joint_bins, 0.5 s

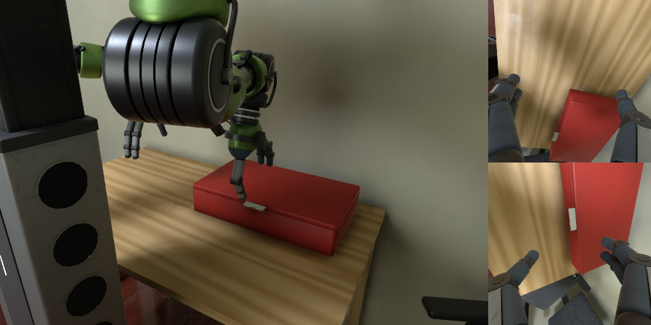R joints -23 -30 120 5 -105 17, 275 -144 203, 40 5 -92, 91 11 40, 94, tips 0 -56 145, 12 55 147, -12 55 147. L joints -25 -43 124 -37 -51 -120, 257 202 208, 7 1 -100, 94 32 7, 126, tips 0 80 143, 12 -79 143, -12 -80 143. Torso joints 838. Base. Camera -294 -544 527, 74 56 -39, 61 -79 2

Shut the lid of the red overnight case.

130 129 130 128 123 125 203 128 127 128 128 130 128 128 130 128 127 127 129 128 127 128 254 128 128 128 128 128 128 128 128 128 128 128 128 128
